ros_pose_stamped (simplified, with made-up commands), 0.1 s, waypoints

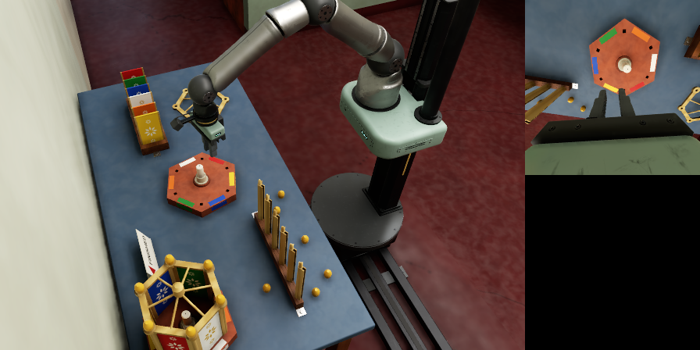R 654 84 196, 0 0 -100, 27 -96 0, 22. Camera 852 1023 1202, -23 -60 -76, -93 36 0
pose: {position: {x: 0.6538, y: 0.0837, z: 0.1959}, orientation: {x: -0.991, y: -0.134, z: 0.000, w: 0.002}}
gripper: {position: 0.0218}

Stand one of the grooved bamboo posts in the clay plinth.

pose: {position: {x: 0.6009, y: 0.1480, z: 0.2216}, orientation: {x: -0.946, y: -0.325, z: -0.002, w: 0.002}}
